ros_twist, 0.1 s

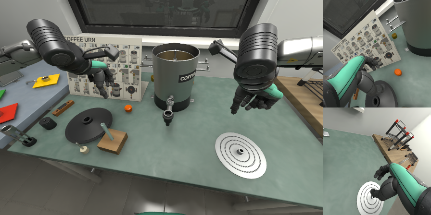R 469 -235 902, 1 -3 -100, 44 -90 3, 34, tips 15 22 124, 24 71 125, 7 72 125, -10 40 66, -21 39 59. L 554 222 902, 3 2 -100, -99 -12 -3, 54, tips 15 -12 124, 24 -81 125, 6 -81 125, -10 -40 66, -21 -39 60. Base. Head 2 30. Camera 209 3 1168, 69 3 -72, 3 -100 -1

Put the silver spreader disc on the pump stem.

right_twist: {linear: {x: -0.138, y: -0.077, z: -0.179}, angular: {x: -0.01, y: 0.00, z: -0.46}}
right_gripper: {position: 0.034}
right_thumb: {thumb_x: 0.000, thumb_y: 0.000, thumb_z: 0.000}
right_index: {index_x: 0.000, index_y: 0.000, index_z: 0.000}
right_middle: {middle_x: 0.000, middle_y: 0.000, middle_z: 0.000}
right_ring: {ring_x: 0.000, ring_y: 0.000, ring_z: 0.000}
right_little: {little_x: 0.000, little_y: 0.000, little_z: 0.000}
left_twist: {linear: {x: 0.000, y: 0.000, z: 0.000}, angular: {x: 0.00, y: 0.00, z: 0.00}}
left_gripper: {position: 0.054}
left_thumb: {thumb_x: 0.000, thumb_y: 0.000, thumb_z: 0.000}
left_index: {index_x: 0.000, index_y: 0.000, index_z: 0.000}
left_middle: {middle_x: 0.000, middle_y: 0.000, middle_z: 0.000}
left_ring: {ring_x: 0.000, ring_y: 0.000, ring_z: 0.000}
left_little: {little_x: 0.000, little_y: 0.000, little_z: 0.000}
cmd_vel: {linear: {x: 0.000, y: 0.000}, angular: {z: 0.00}}
head: {pan: 0.00, tilt: 0.00}
